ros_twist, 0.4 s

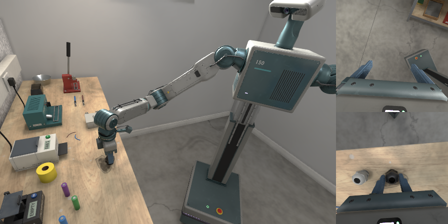R 547 -614 37, 0 0 -100, 70 72 0, 38. L 420 388 265, 25 -8 -96, -50 -86 -6, 110. Camera 989 -265 644, -82 -20 -53, -31 94 12

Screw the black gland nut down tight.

right_twist: {linear: {x: 0.000, y: -0.001, z: -0.001}, angular: {x: 0.02, y: 0.00, z: -2.09}}
right_gripper: {position: 0.024}
left_twist: {linear: {x: 0.000, y: 0.000, z: 0.000}, angular: {x: 0.00, y: 0.00, z: 0.00}}
left_gripper: {position: 0.110}
